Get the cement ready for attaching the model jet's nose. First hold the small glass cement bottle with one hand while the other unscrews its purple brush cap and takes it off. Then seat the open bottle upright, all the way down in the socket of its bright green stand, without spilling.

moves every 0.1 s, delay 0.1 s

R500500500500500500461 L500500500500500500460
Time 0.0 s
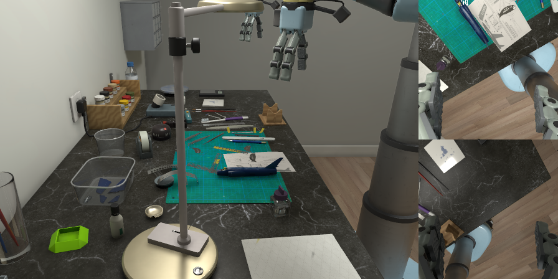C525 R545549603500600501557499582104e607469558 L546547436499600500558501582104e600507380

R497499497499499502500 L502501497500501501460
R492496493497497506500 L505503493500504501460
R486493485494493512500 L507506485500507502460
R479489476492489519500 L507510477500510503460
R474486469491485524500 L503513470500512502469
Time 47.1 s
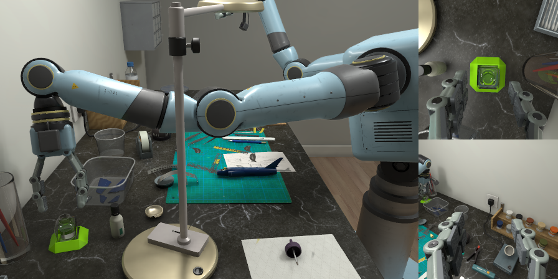C525 R502520560417523449447493584059e585574565 L432588379510594467403501475054e502555409

L500468503
L500479503
L500490501
hold
hold
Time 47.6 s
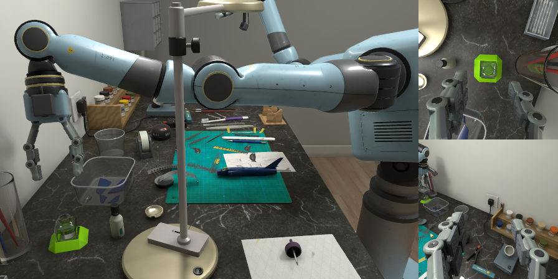C525 R502520560417523449447493584059e585574565 L431578380510594467403501475054e502545411

hold
hold
hold
hold
hold
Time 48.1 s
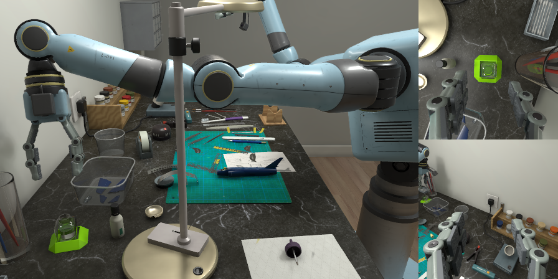C525 R502520560417523449447493584059e585574565 L431579380510594467403501475054e502545411

hold
hold
hold
hold
hold
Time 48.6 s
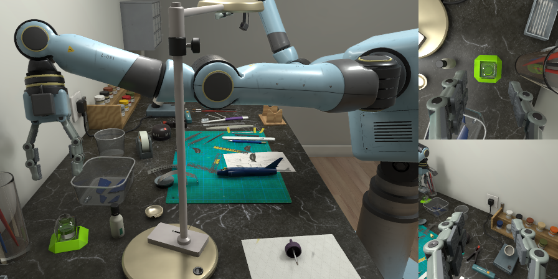C525 R502520560417523449447493584059e585574565 L431579380510594467403501475054e502545411

hold
hold
hold
hold
hold
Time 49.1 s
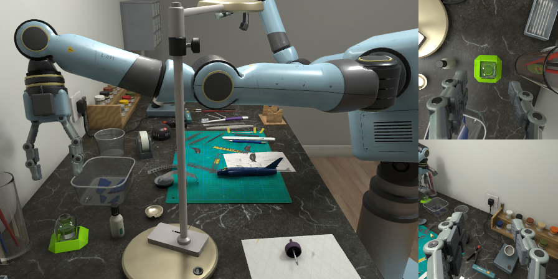C525 R502520560417523449447493584059e585574565 L431579380510594467403501475054e502545411

done
